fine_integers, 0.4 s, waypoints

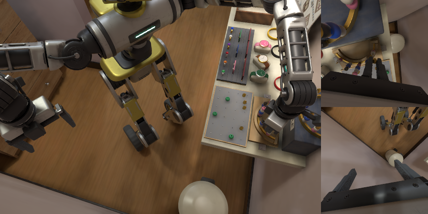R 252 -392 272, 0 0 -100, 0 100 0, 110. L 551 176 92, 0 0 -100, 20 -98 0, 12. Base. Camera 627 -238 812, -43 20 -88, 56 82 -9
25181,-39197,27166,-4,31416,-5,11000,55148,17639,9189,31206,3174,-18,1208,0,0,0

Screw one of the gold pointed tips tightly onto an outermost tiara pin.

25193,-39193,27155,-7,31416,-4,11000,55667,18369,9289,31158,3992,-6,811,-29,-1,0
